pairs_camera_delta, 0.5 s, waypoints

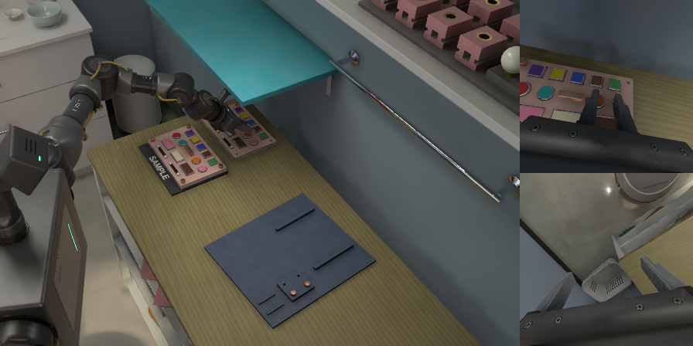R -56 501 967, 0 72 69, -14 -69 71, 110. L -45 -151 1919, 64 25 73, 48 61 -63, 25. Base. Camera 1289, 0 -72 -69

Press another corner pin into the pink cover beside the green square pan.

R: position x=+0 y=+0 z=+0 | L: position x=+42 y=+136 z=-143 rotation rx=-0.3 ry=+2.0 rz=+2.3 | base forward=+0 left=+0 turn_left=+0.0
